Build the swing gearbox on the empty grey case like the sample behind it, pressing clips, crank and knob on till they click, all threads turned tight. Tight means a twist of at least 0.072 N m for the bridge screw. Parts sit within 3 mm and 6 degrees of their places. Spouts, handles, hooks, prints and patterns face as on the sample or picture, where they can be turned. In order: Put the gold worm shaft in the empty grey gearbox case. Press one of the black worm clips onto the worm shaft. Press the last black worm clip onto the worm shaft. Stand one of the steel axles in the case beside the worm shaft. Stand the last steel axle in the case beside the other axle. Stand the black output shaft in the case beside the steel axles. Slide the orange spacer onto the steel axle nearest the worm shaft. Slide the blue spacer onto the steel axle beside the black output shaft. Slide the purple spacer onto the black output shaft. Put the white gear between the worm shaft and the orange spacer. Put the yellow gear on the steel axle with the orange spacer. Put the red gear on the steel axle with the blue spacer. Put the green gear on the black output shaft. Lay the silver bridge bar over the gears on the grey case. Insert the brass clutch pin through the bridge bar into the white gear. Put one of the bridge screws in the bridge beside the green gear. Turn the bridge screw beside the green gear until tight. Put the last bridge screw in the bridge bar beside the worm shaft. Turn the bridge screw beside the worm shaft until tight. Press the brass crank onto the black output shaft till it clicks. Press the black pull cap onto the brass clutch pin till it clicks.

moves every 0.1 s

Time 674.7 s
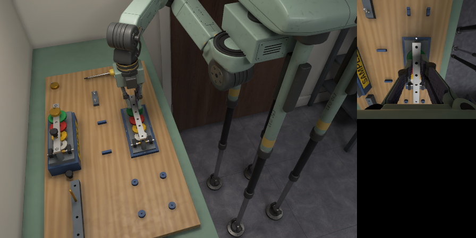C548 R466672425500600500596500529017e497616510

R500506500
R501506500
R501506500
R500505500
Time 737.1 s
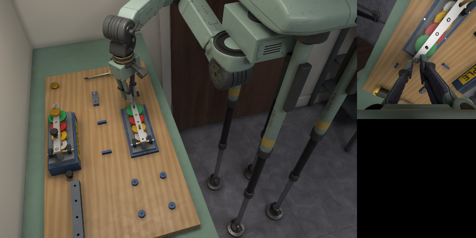C548 R462672436500600500440500420016e504618515

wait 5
R500501500
hold
R500501500
hold
hold
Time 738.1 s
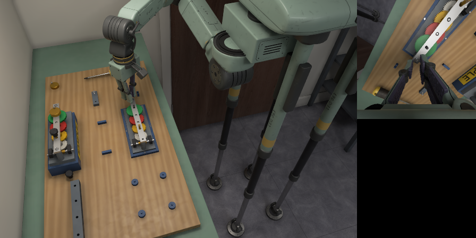C548 R462673436500600500441500420016e504618515

R500502500499500500500
R500503500
R500503500
R500502500500500500484
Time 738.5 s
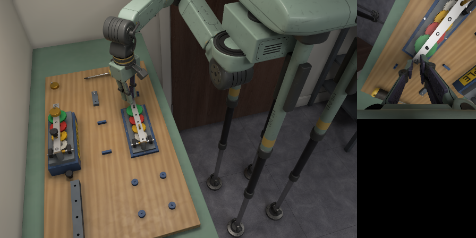C548 R462674436500600500441500420016e504619516

hold
hold
hold
hold
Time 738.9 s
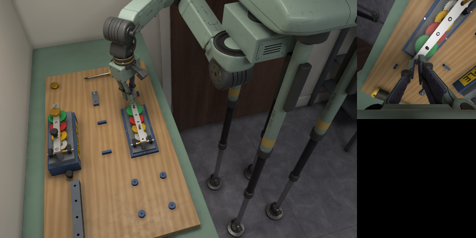C548 R462674436500600500441500420008e504619516

hold
hold
hold
R500500500500504500500
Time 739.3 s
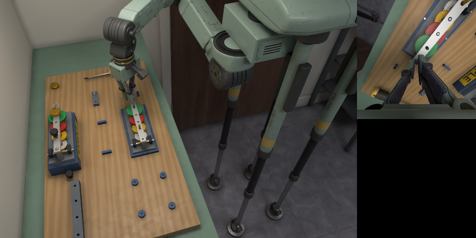C548 R462674436500600500440500420007e504619516

R501500501500525500500e501500500
R502500501500547500500e505496501
R503500501500559500500e504498501
R503500501500561500500e502502502
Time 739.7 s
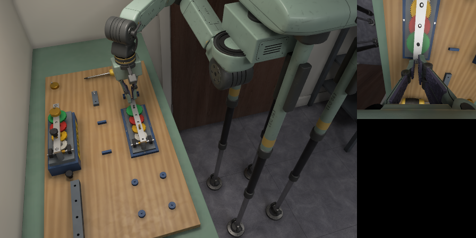C548 R463674437500600500403500474007e506618516

R503500500500562500500e503498501
R503500499500562500500e502498500
R503500498500561500500e500500500
R503500498500561500500e501497499
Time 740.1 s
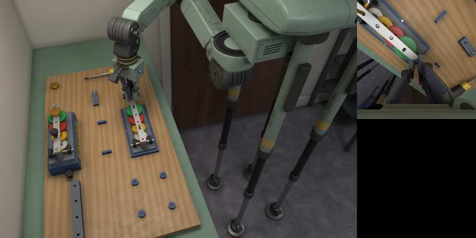C548 R464674436500600500419500559007e506618516

R502500497500561499500e500496499
R502500497500562499500e499497498
R501500496500562500500e497501499
R500500496500561500500e495504500
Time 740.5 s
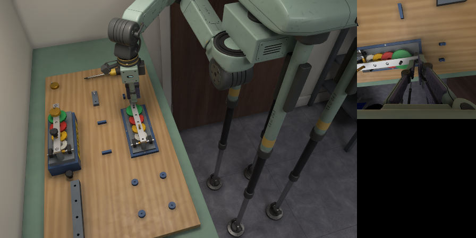C548 R465674435500600500495500600007e506616516

R499500497500561500500e494505500
R498500497500561500500e496501499
R498500497500563500500e496502499
R497500498500563500500e495505499
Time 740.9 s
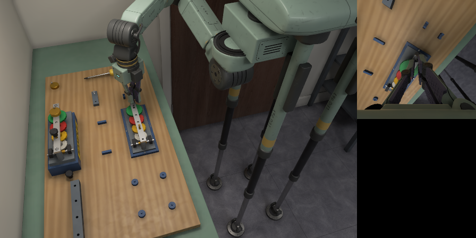C548 R464674433500600500575500566007e504617515

R497500499500561500500
R497500499500559500500e501494498
R497500500500546500500e500498500
R498500500500530500500
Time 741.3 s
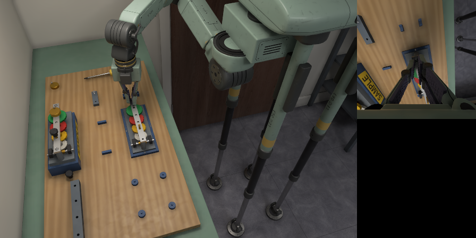C548 R463674433500600500600500498007e503616514

R499500501500515500500
R500500501500505500500
hold
hold
R500500500500501500504
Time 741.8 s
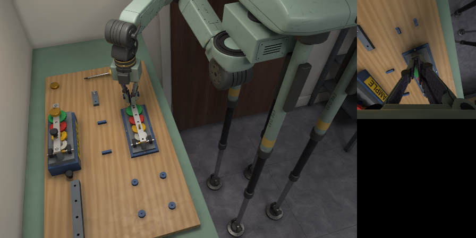C548 R463674433500600500599500489007e504614514

R500500500500502500510
R500500500500501500506
hold
hold
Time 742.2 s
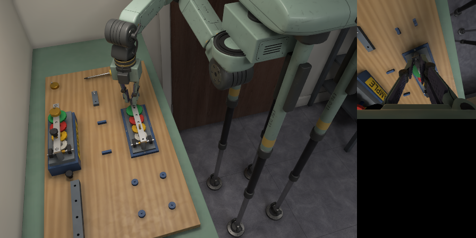C548 R463674433500600500599500488014e504614514

R500500501500496500500
R501500502500477500500
R501500504500456500500e492525507
R501500503500445500500e488532507
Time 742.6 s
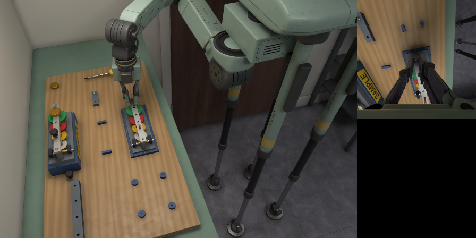C548 R463674434500600500598500519014e503619515

R501500502500443500500
R501500500500442501500
R502500501500442500500e496510501
R501500501501442500500e501498501
